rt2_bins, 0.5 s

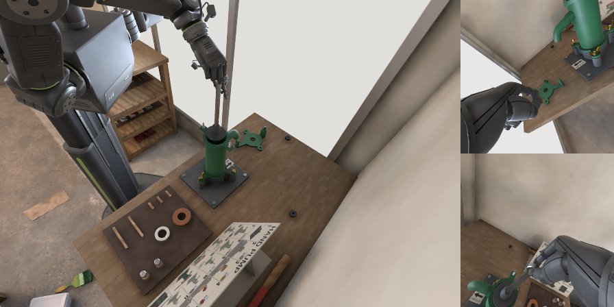R 478 -68 493, 11 13 -99, 74 -67 0, 0, tips 14 35 104, 15 43 105, 5 38 52, -9 36 47, -18 35 43. L 429 286 203, 0 0 -100, -91 42 0, 0, tips 28 -65 80, 24 -89 104, 5 -34 54, -8 -31 49, -19 -32 46. Base. Camera 562 -610 839, -3 64 -77, 99 14 7

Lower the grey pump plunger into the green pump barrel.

0 128 127 128 128 128 129 254 128 128 128 128 128 128 128 128 128 128 128 128 128 128 128 128 128 128 128 128 128 255 128 128 128 128 128 128 128 128 128 128 128 128 128 128 128 128 128 128
